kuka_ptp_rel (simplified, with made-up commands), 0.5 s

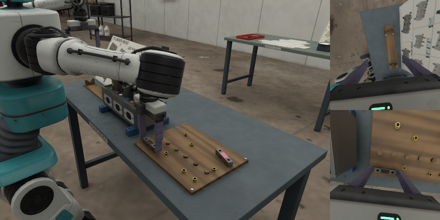R joints 89 76 -109 131 -104 75 -114, 318 -307 22, 0 0 -100, -16 -99 0, 91. L joints 105 62 -91 102 -80 101 -57, 443 324 214, 0 0 -100, 99 -15 0, 128. Torso joints 358. Base. Camera -178 -865 504, 65 63 -43, 70 -71 1

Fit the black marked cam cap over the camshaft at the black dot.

R: PTP_REL {A1 -0.08, A2 -0.03, A3 0.06, A4 -0.02, A5 -0.03, A6 -0.01, A7 -0.01}
R: GRIP(68.9)
